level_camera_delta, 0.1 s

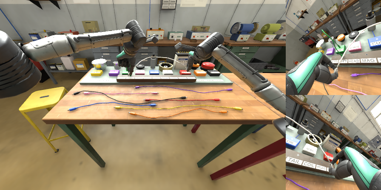R 264 235 528, 7 95 29, 27 -30 92, 1, tips 14 34 124, 16 57 125, 7 44 67, -10 41 59, -21 41 54. L -73 238 492, -3 100 5, 54 6 -84, 1, tips 15 -34 124, 16 -56 126, 6 -44 67, -10 -42 60, -21 -40 54. Base. Head 0 27. Camera 1220, 0 64 77, 100 0 0

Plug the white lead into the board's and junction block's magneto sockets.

R488503530505510517499t501508498i501493497m500500498r499501498l500501498 L520500521508499484499t500495499i500506498m500500500r500500500l500500500 B500500500
